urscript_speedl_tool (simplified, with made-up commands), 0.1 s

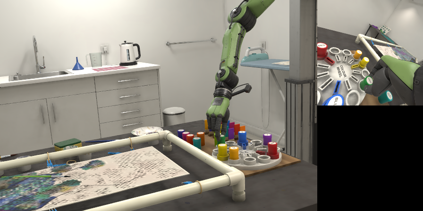R 189 379 1201, -3 100 -8, -53 -9 -84, 13, tips 15 27 124, 16 66 125, 7 45 63, -11 42 56. Base. Camera 450, -2 21 98, 100 7 0

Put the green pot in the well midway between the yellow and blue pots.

speedl(in_tool([0.000, 0.000, 0.000, 0.00, 0.00, 0.00]), a=5)
rq_move(255)
set_thumb([0.000, 0.000, 0.000])
set_index([0.000, 0.000, 0.000])
set_middle([0.000, 0.000, 0.000])
set_ring([0.000, 0.000, 0.000])
set_base([0.000, 0.000, 0.00])
